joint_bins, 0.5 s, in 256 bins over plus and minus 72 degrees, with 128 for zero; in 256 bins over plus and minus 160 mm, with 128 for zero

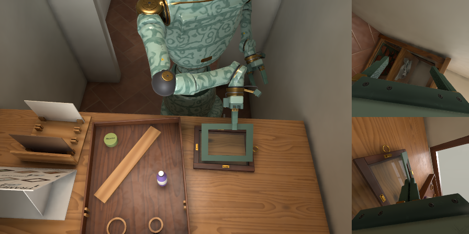R joints 92 16 -101 106 76 -130 76, 564 -87 918, 75 -33 -58, 50 -31 81, 2. L joints -40 23 -10 125 -33 -30 -24, 295 265 704, 82 2 -57, 57 2 82, 110. Torso joints 269. Base. Camera 916 -476 1800, -47 19 -86, 39 92 -1

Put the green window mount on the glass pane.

125 127 125 126 123 129 129 0 128 128 128 128 128 128 128 255 128 128 128 128
